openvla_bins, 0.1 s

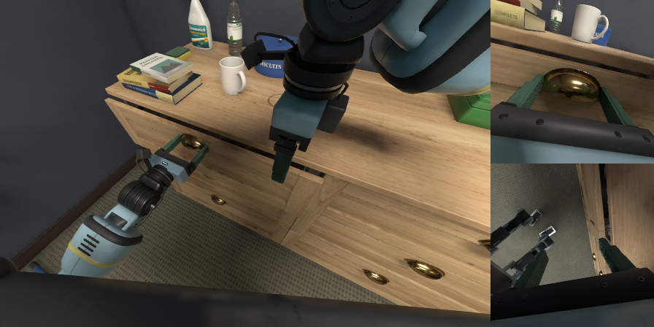R 74 -16 296, 0 61 79, 46 -70 54, 86. L -169 -61 553, 45 -71 54, 89 36 -28, 92. Base. Head 4 53. Camera 1200, 0 -61 -79

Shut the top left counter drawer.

128 128 128 128 128 128 199 131 124 131 128 128 128 190 128 128 128 128 128
